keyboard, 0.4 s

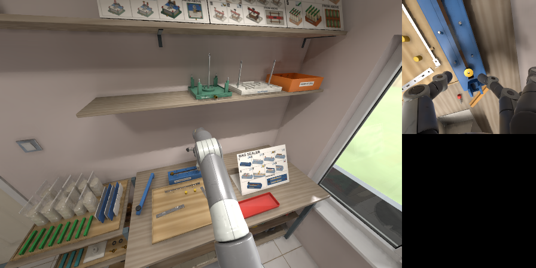R -9 770 781, 0 100 0, 13 0 99, 57, tips 0 -50 176, 30 124 157, 0 30 178, -30 124 157. Base. Camera 886, 0 53 85, 100 0 0

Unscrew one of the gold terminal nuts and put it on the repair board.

> x22 thumb 0 14 -1
